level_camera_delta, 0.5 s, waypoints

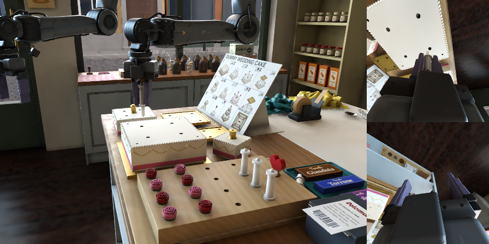R -536 236 950, 0 100 0, -88 0 47, 94. L -125 241 918, 0 100 0, -98 0 21, 23. Base. Camera 1182, 0 32 95, 100 0 0

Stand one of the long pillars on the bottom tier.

R501500500500500500500 L494509504500500501479
